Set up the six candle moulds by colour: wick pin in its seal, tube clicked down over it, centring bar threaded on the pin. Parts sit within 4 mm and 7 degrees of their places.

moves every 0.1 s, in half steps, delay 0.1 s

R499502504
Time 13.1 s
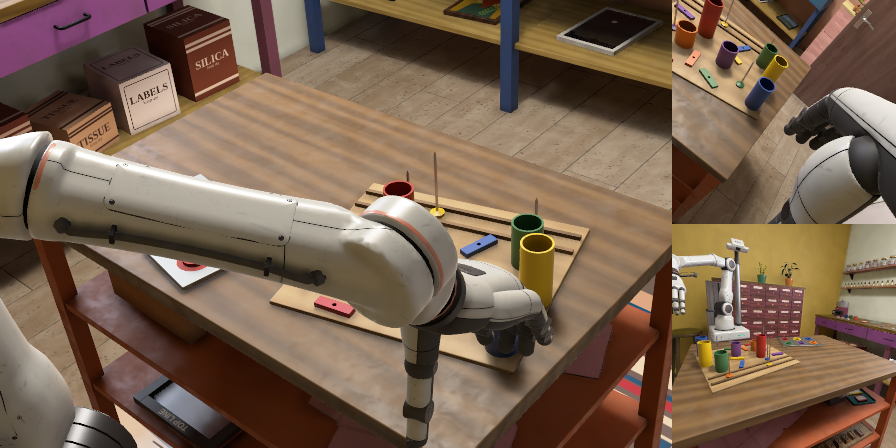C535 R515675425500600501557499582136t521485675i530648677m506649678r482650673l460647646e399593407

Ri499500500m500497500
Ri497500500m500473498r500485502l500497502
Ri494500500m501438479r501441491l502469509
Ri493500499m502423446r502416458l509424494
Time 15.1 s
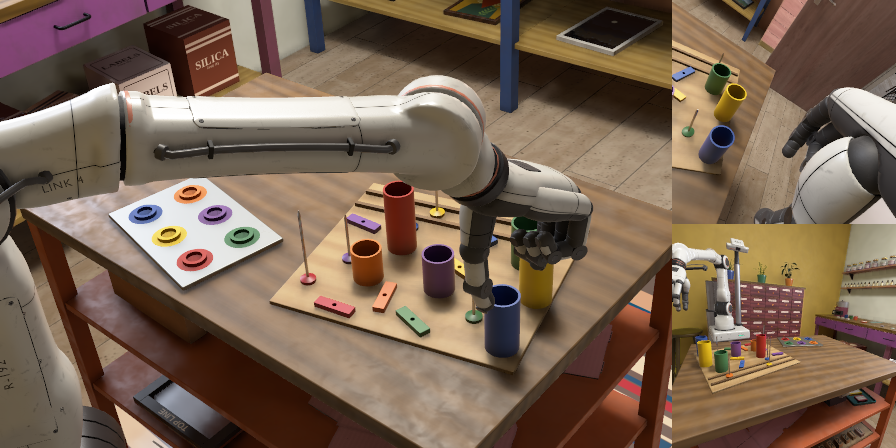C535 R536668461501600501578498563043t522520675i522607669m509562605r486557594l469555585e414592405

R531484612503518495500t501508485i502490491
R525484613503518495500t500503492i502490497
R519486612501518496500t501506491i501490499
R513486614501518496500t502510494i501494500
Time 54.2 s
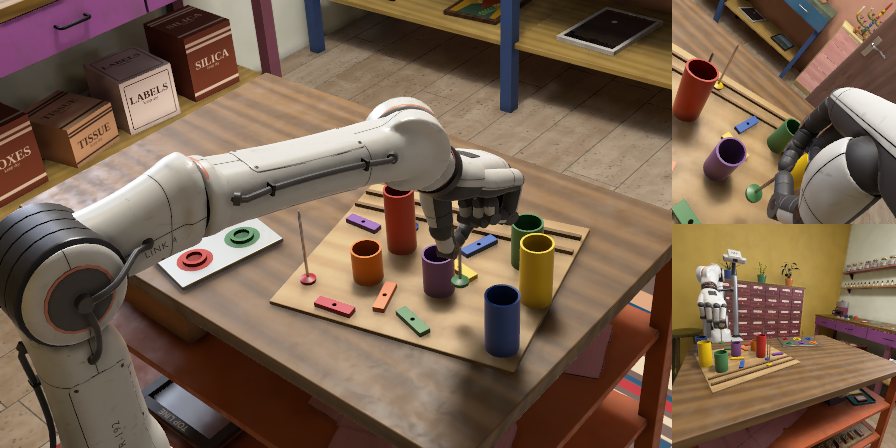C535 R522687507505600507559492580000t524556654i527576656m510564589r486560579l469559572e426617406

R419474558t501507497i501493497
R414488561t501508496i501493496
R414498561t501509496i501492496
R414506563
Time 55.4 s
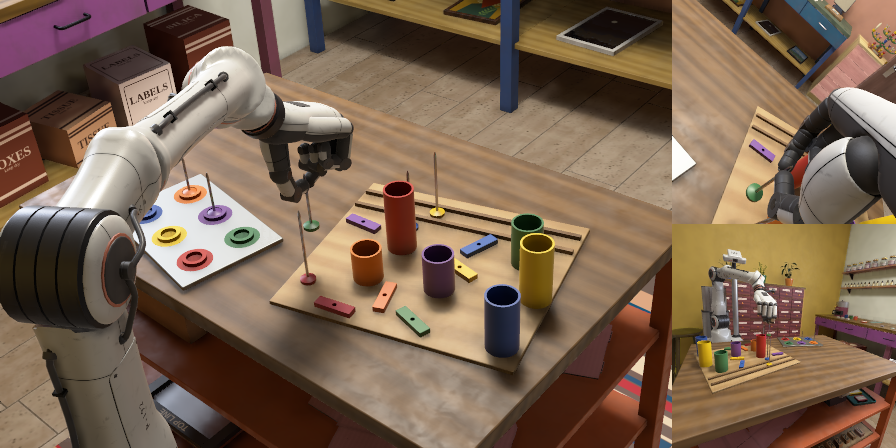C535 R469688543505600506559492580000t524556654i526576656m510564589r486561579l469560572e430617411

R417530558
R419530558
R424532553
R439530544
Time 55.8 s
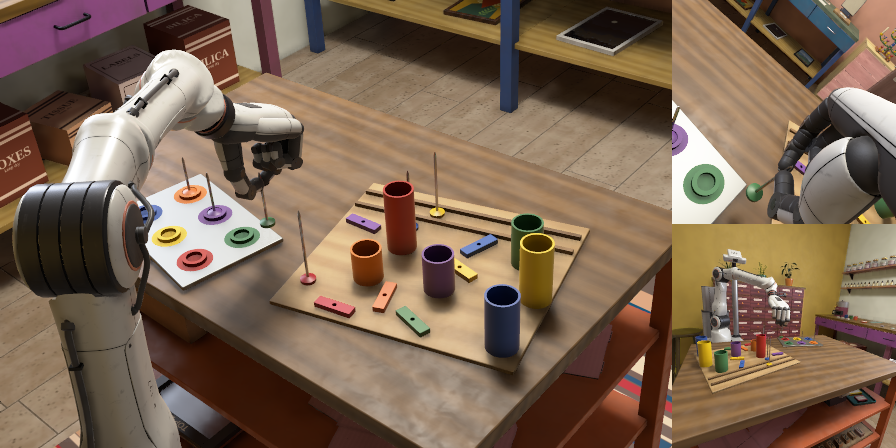C535 R450694556505600506559492580000t524556654i526576656m510564589r486561579l469560572e430618422

R457528530
R475524519
R488516510t502507497
Rt501506498i501494497
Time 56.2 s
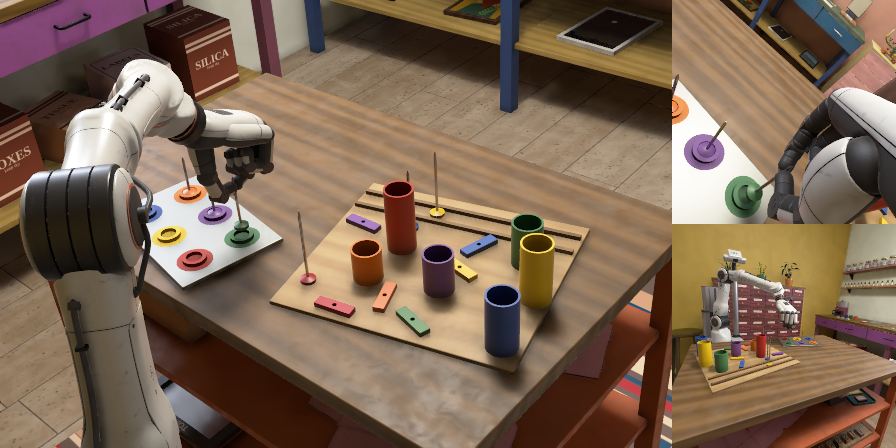C535 R440700562505600506559492580000t524556654i526576656m510564589r486561579l469560572e429620430

Rt501503499i500497499
hold
R501504504t501504498i501496498
hold
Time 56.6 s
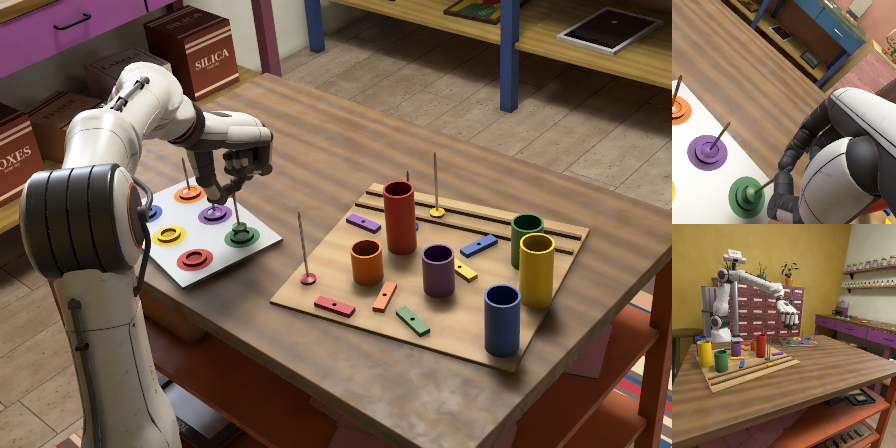C535 R440700563504600507559492580000t524556654i526577657m510564589r486561579l469560572e429620430

hold
R501510506
R501518506
R501522506
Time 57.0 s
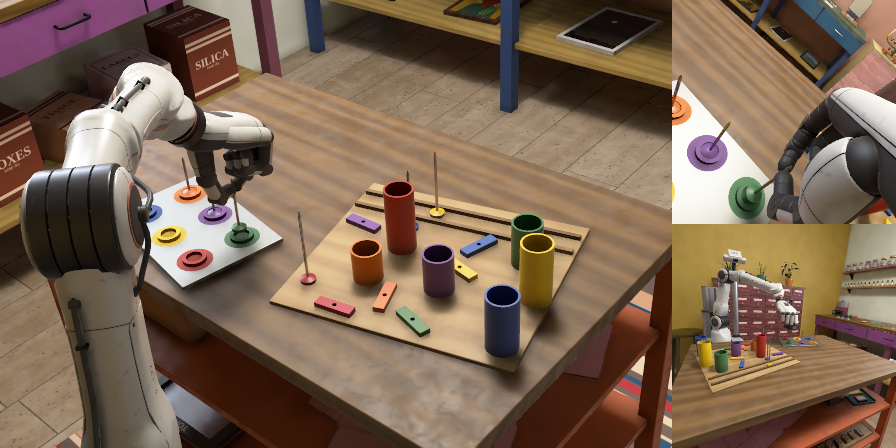C535 R440701563504600507559492581000t524556654i526576657m510564589r486561579l469560572e429620431

R501520504
R505514505497500505500
R507510507493500507500
R505510507493500507500t501506498i501494497
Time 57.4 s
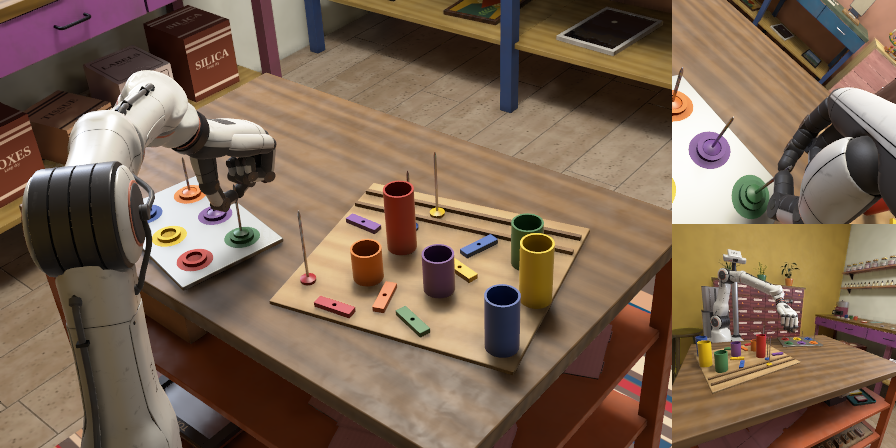C535 R441704563503600506559493581000t524556654i527576657m510564589r486561579l469560572e429620432

Rt501507497
R496508499505500495500t501508497i501492496
R492508491514500489500t502509496
R487510486520500486500t502510496i502490495
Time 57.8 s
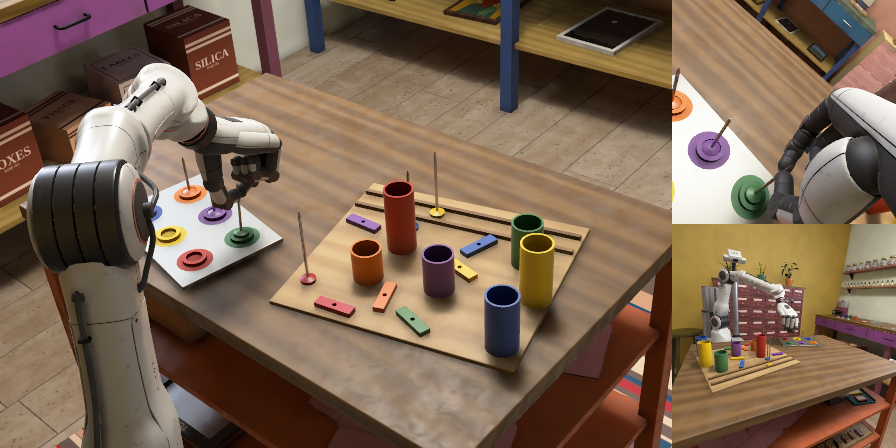C535 R441704563502600506559493581000t524556654i526576656m510564589r486561579l469560572e429620430

R485510486519500484500
R488510492514500489500
hold
R503508507493500503500
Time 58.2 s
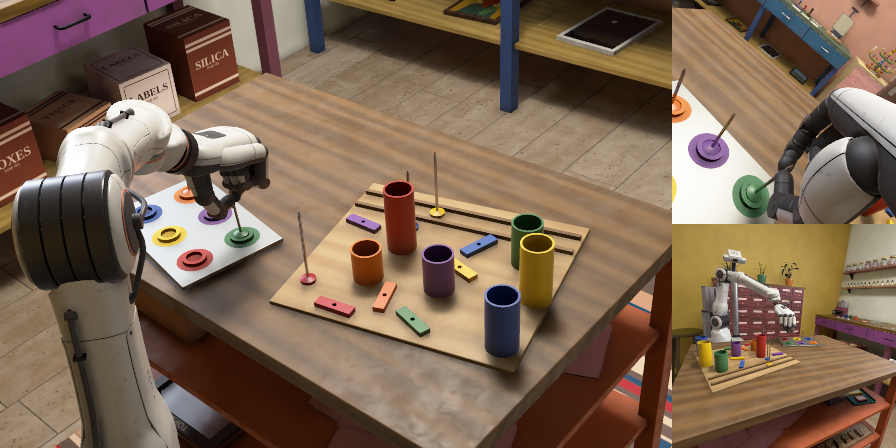C535 R439704561511598519558478579000t525556654i527576656m510564589r486561579l469560572e428619425

R509508515483500509500
R512510520480500514500
R512510520479500516500
R507510515486500511500
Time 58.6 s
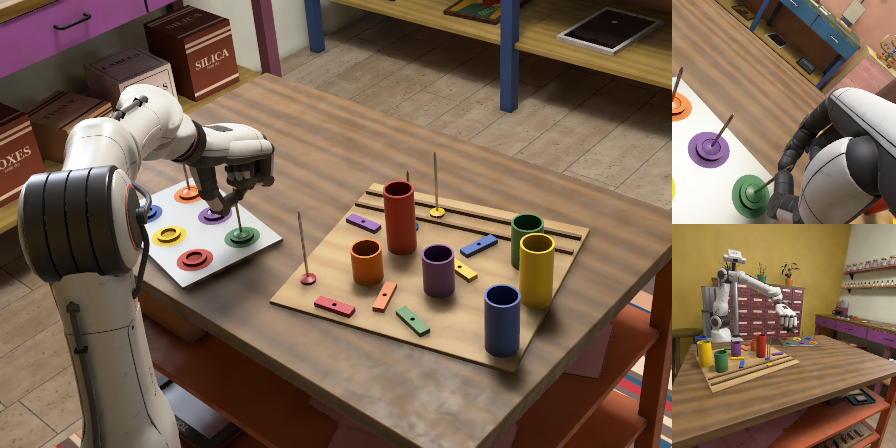C535 R441705563503600508559492580000t525556654i527576656m510564589r486561579l469560572e429620432

hold
R495508497505500495500
R492508489514500489500
R490508488518500486500
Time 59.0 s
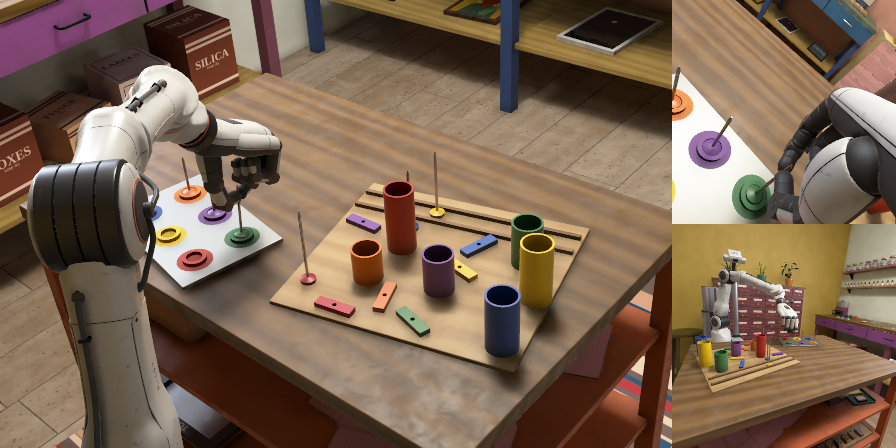C535 R441705564501600505559496581000t525556654i527576656m510564589r486561579l469560572e429620433

R488510490516500487500
R491510496511500492500
hold
R503510507493500503500
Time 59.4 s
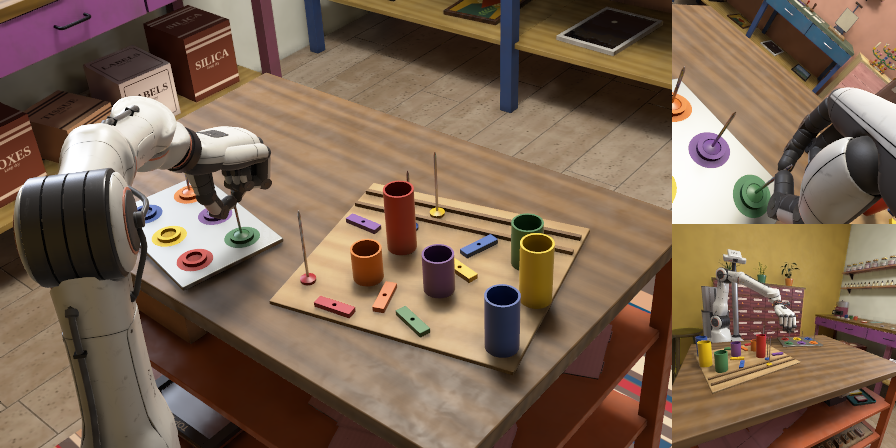C535 R440705562509598517558481579000t524556654i527576656m510564589r486561579l469560572e428619426

R507510513487500508500
R507510513487500508500
R503508507491500506500
R501510504498500500500
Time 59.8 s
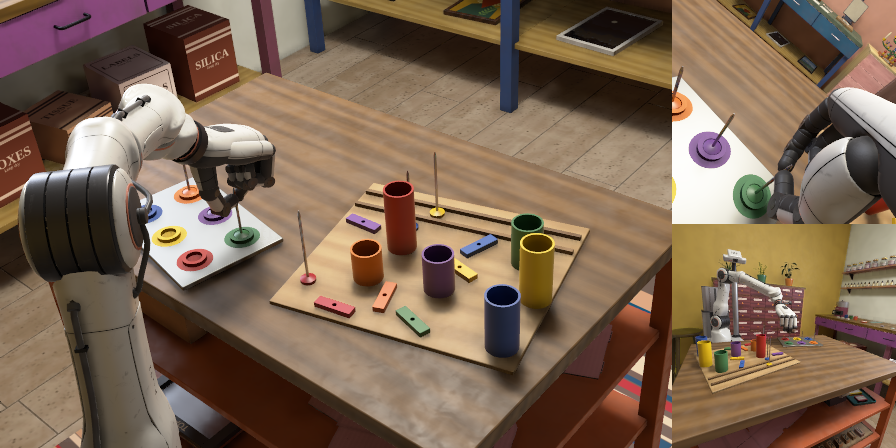C535 R440705563504599510559489580000t524556654i527576656m510564589r486561579l469560572e429619430

R498510500503500495500
hold
hold
R498510502500500500500
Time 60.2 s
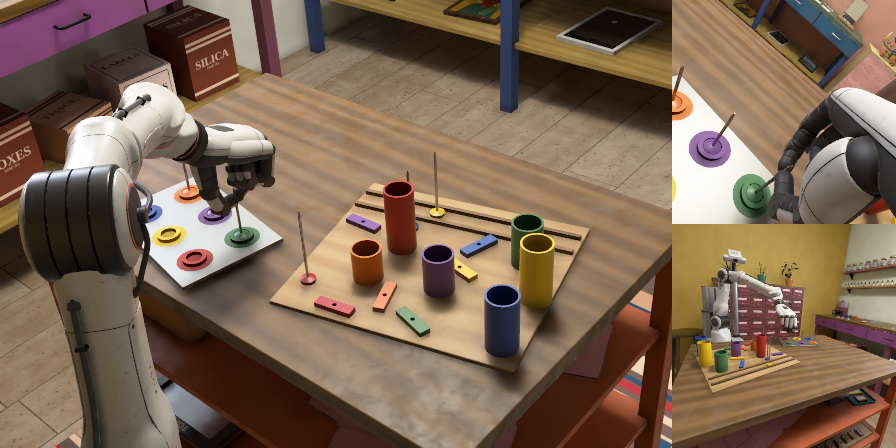C535 R440705563505599510559489580000t524556654i527576656m510564589r486561579l469560572e429619429

hold
Rt502508497i501492496
Rt500503499i500497499
Rt500499500i500501500
Rt500498500
Rt500498500i500502500
Rt500497500i500502500
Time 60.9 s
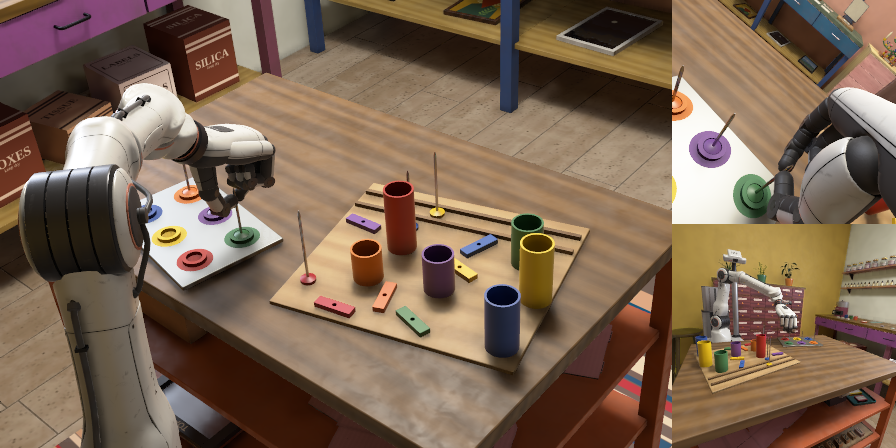C535 R440706563505599510559489580000t524554654i526578657m510564589r486561579l469560572e429619429

Rt500494501i499507500m500499502r500499502l500499502
Rm500499508r500496505
Rt500497500m500497510r500497509l501497507
Rm499498510r500499506l502496506
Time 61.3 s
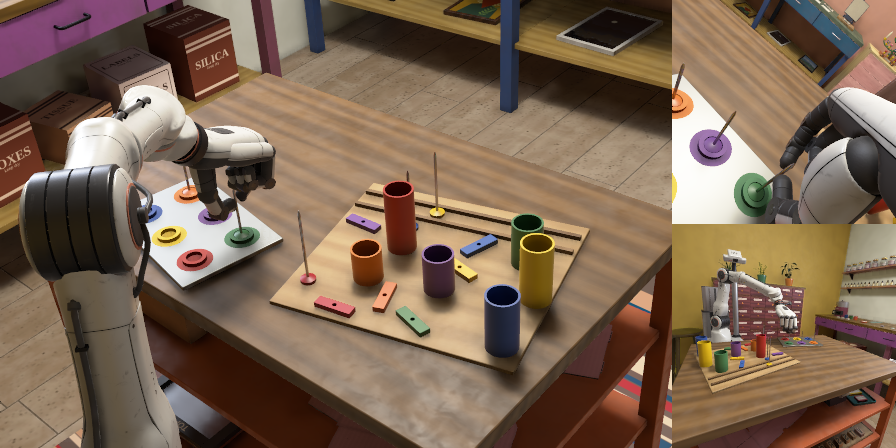C535 R440706563505599510559489580003t524549655i526584657m510562594r486558583l468559574e429619429

Rm499500503r500500504l501498507
Rm500500503r500500503l501499505
Rm500500503l500501504
Rm500500503r500500503l501500503
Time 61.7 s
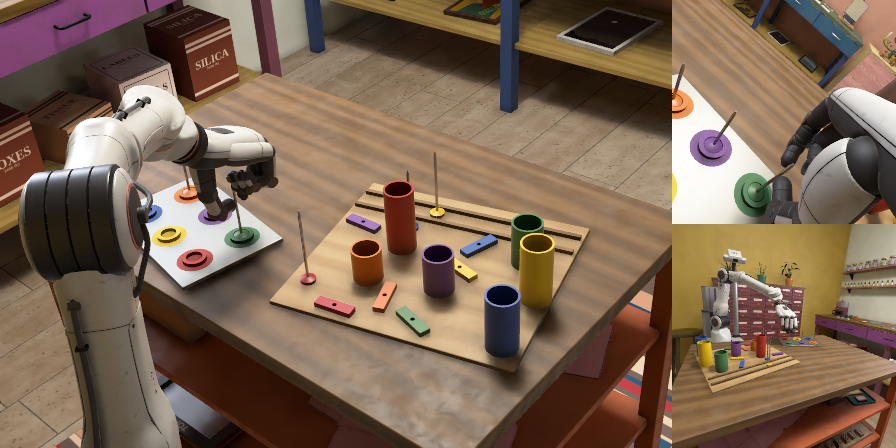C535 R440706563505599510559489580003t524549654i525585657m509561601r486557590l470555582e429619429

Rm500501503r500500503
R501500504r500500503
R501490504m500501502
R498476502
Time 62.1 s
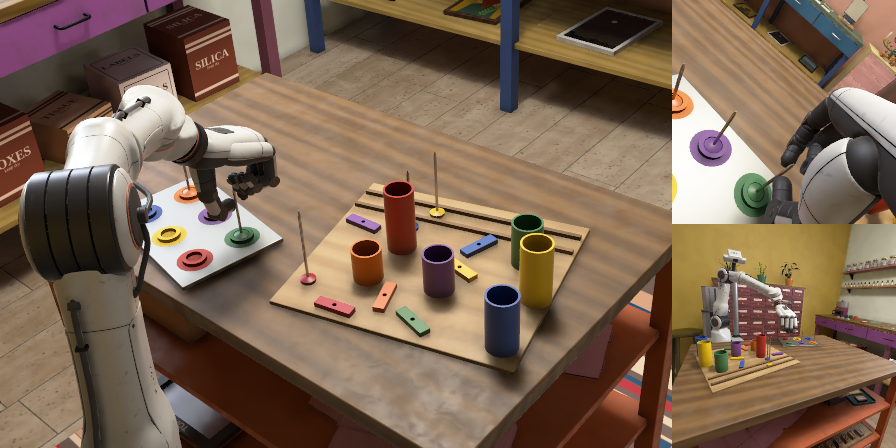C535 R440705563505599510559489580003t524549654i525585657m509561604r486557593l470555585e429619429

R498460502
R503452504500502500500
R521456502500508500500
R541468502498516500500
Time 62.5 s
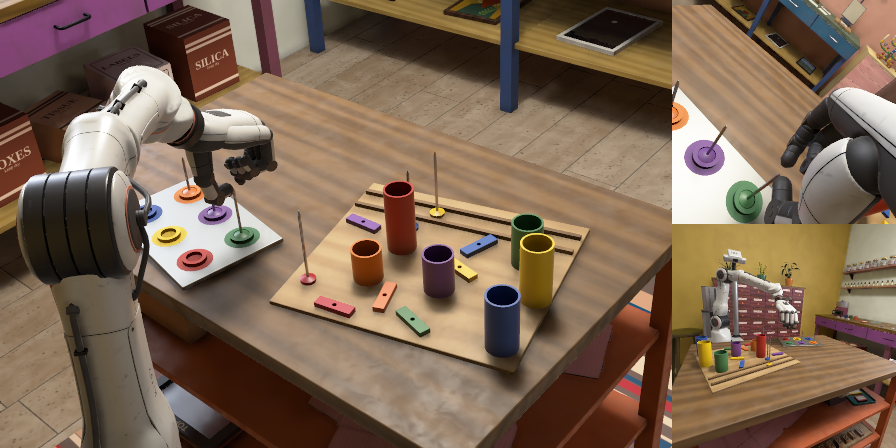C535 R440697563505599511559488580004t524549654i525585657m509562605r486557594l470555585e429619427

R565478502498524500500
R584484503498532498500
R594488501498538498500
R594494501498538500500
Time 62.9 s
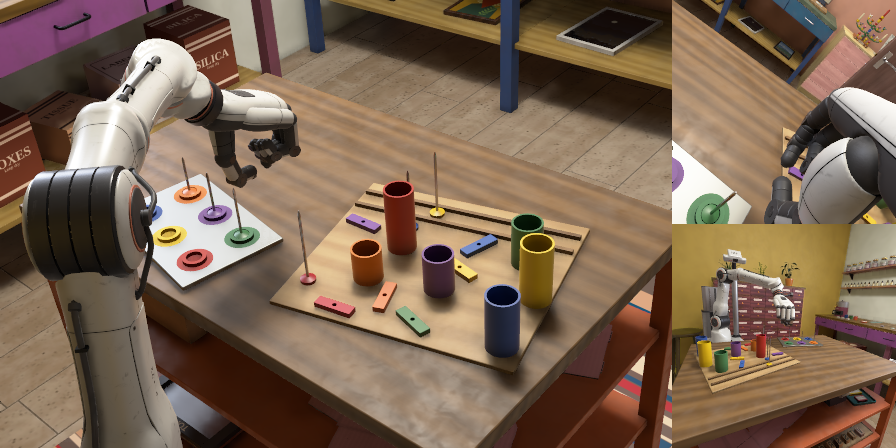C535 R457690562507599509575489566004t524549654i525585657m509562605r486557594l470555585e430620431

R594498501498538500500
R596500502498538498500
R594500503498538498500
R594500501498538498500
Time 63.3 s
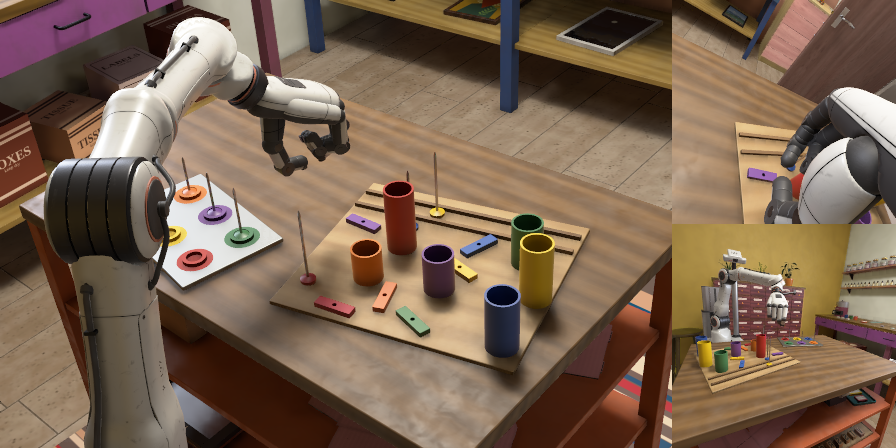C535 R475689561507600506589491545004t524549654i525585657m509562605r486557594l470555585e433622438

R596502500498538498500
R596504502498538498500
R590506503498536498500
R580508501498532498500
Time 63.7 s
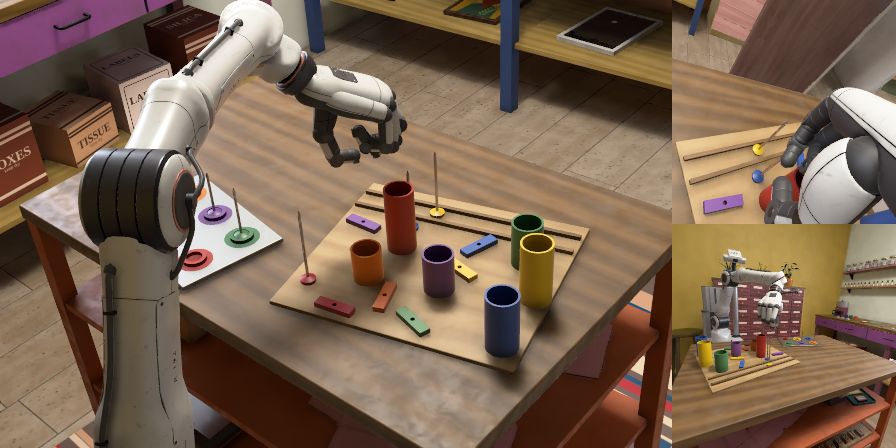C535 R498689560507600502599493515004t524549654i525585657m509562605r486557594l470555585e440628452

R557510501498522498500
R533510504498512498500
R513506504
R503506504500502498500
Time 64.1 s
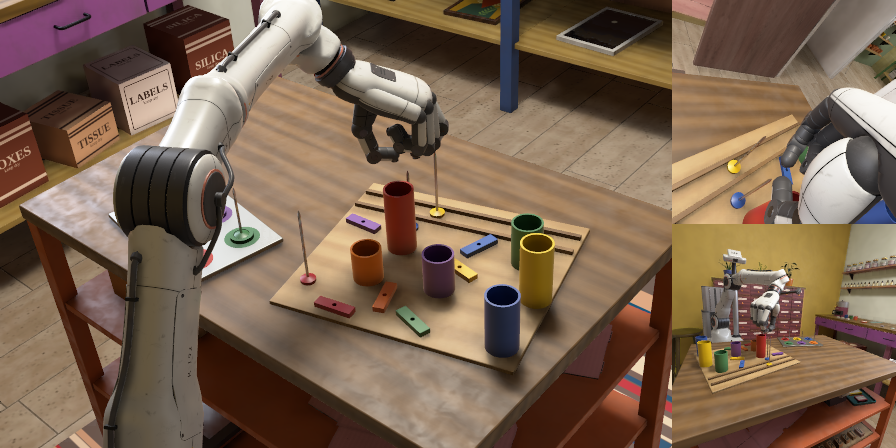C535 R509690560507600500600493500004t524549654i525585657m509562605r486557594l470555585e443632457

hold
hold
R499514506
R501528506
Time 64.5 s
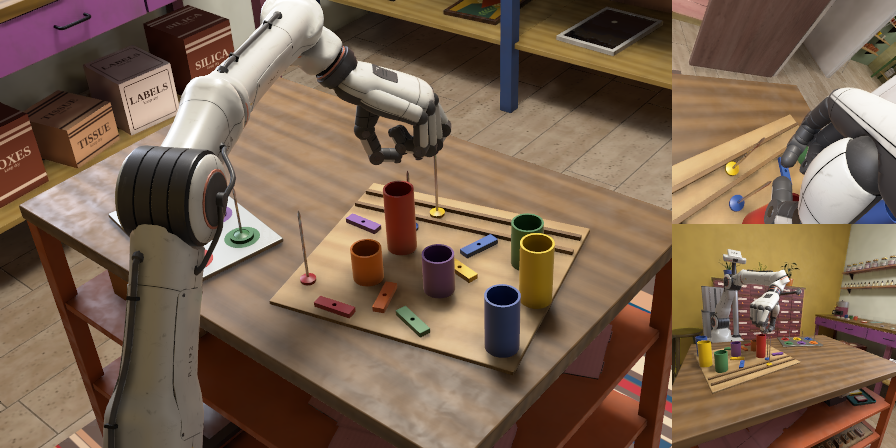C535 R509690560508600500600492500004t524549654i525585657m509562605r486557594l470555585e443632457

R501542504
R501548504
R499542504
R498530502
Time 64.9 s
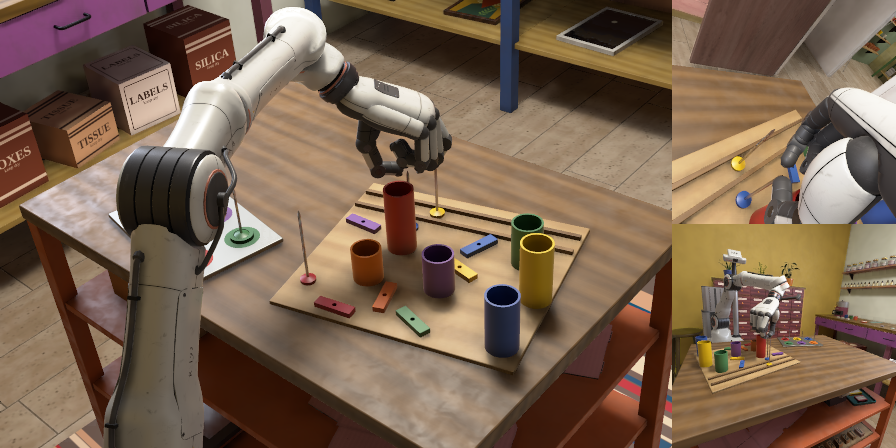C535 R510698560508600500600492500004t524549654i525585657m509562605r486557594l470555585e443632458

hold
R500506502
R501502504
hold
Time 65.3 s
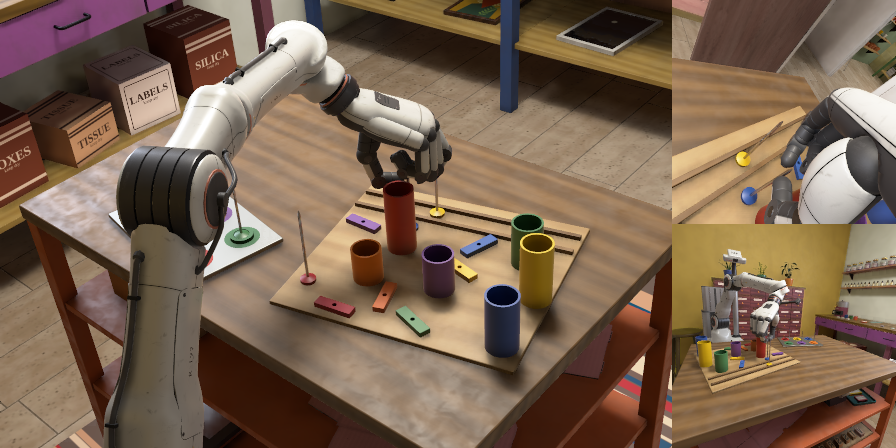C535 R510701560508600500600492500004t524549654i525585657m509562605r486557594l470555585e443632458

Rt500502501i500497500
Rt500504501i500495500
Rt500504500
Rt500504500i500495500
Rt500504500i501495500
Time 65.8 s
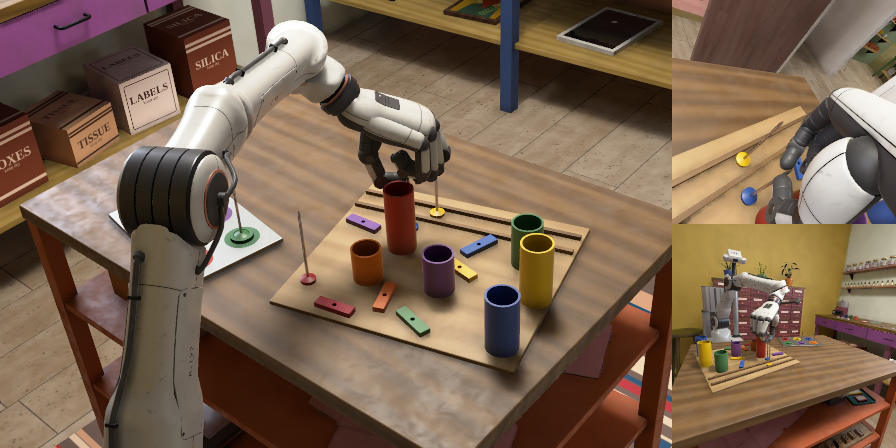C535 R510701560508600500600492500000t524552655i526581657m509562605r486557594l470555585e443632458

Ri501495500
Rt500504500i501495500
Rt500501498i500498498
Rt501505496i501495496m500500497r500500497l500501497
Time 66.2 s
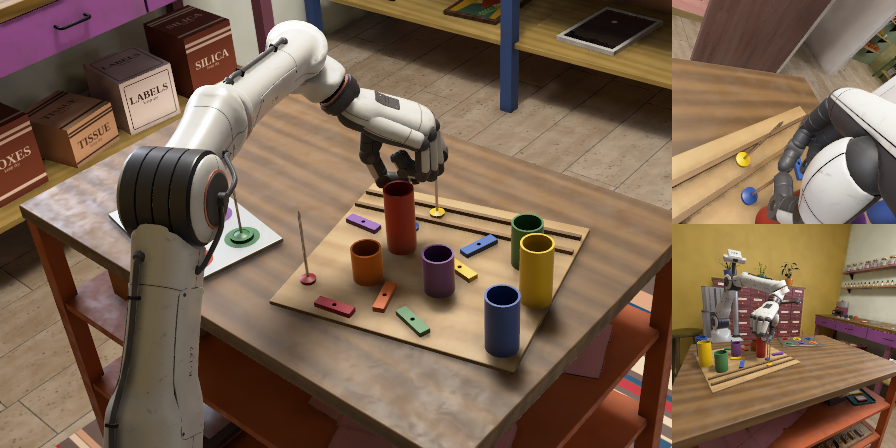C535 R510701560508600500600492500000t524555655i526577658m509562605r486557594l470555585e443632458

Rt502508495i502492494m500499495r500500496l501500496
Rr500500496l501501496
Rt501508497i501492496m500500495r500500496l501501496
Rt501506497i500494497m500500495r500500496
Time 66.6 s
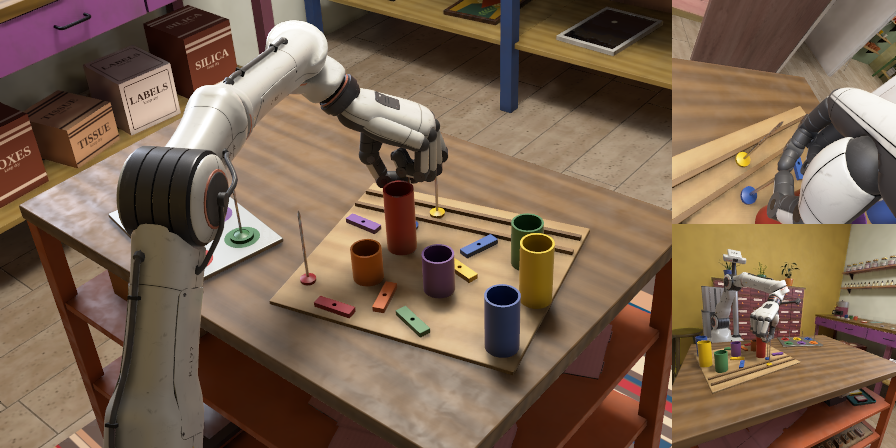C535 R510701560508600500600492500000t525556653i527576656m509561600r486557589l470556581e443632458

Rt501503499i500496499r500501496l500501497
Rt501502499i500497499m500500496r499501496l500501497
R499500504m500500496r499501496l500501497
R499490504m500500496r499501496l500501497
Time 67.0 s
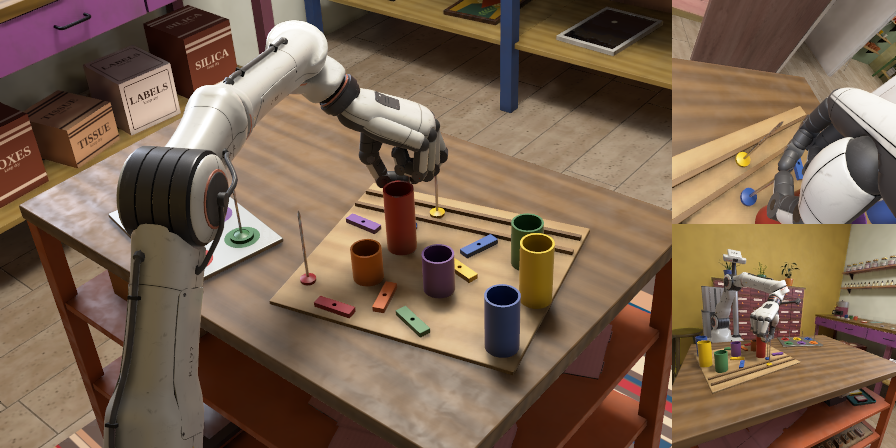C535 R509701560508600500600492500000t525555654i526576657m509561595r486558584l470558576e443632458

R501474504m500501497r500501497l500501497
R501448504
R501426504m500502498r500502498
R499414504
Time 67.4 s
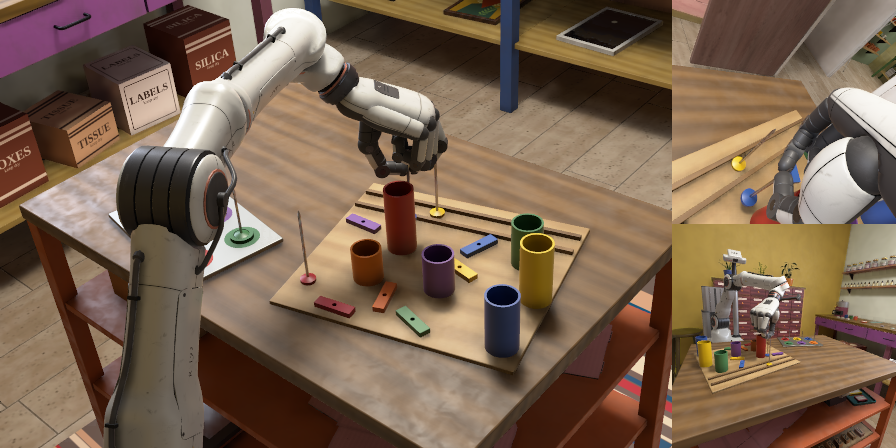C535 R510695560508600500600492500000t525555654i526576657m509562591r486559581l469559573e443632457

R499416504t501505498i501496498r499502499
R495436505498498500500t501506498i501495497
R487458507498496500500i501494497l500500499
R464474513498490500500t501507497i501493496
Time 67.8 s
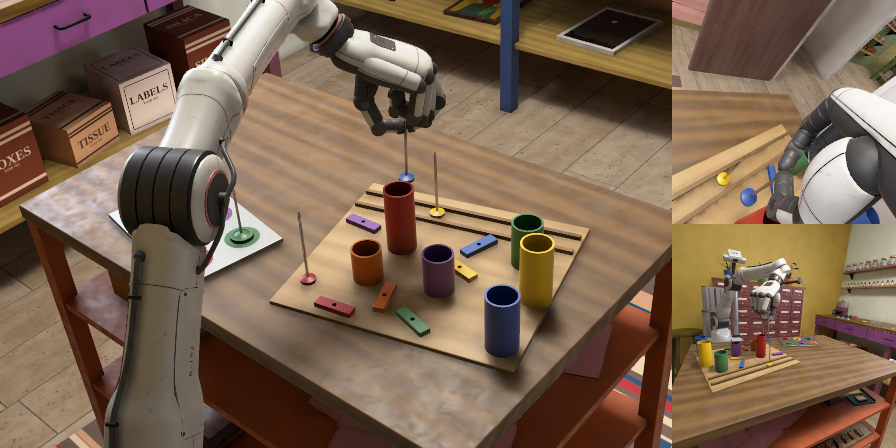C535 R509676560508600500600492501000t525556654i526576656m509564590r485561580l469559573e443633459

R438482518500482500500t501508497i502492496
R415488522500476500500t501509496
R401494525500472500500t501507496m500501499
R395500528500470500500t501504498i500495498r500501499
